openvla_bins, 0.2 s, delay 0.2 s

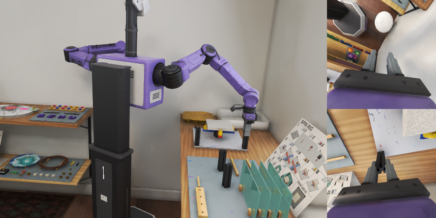R 464 133 1573, -3 96 29, 7 -29 96, 26. L -297 -223 1995, -5 96 29, -23 -29 93, 33. Base. Camera 666, 5 -96 -29

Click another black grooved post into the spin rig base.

128 128 128 128 128 128 115 128 128 128 128 128 128 90 128 128 128
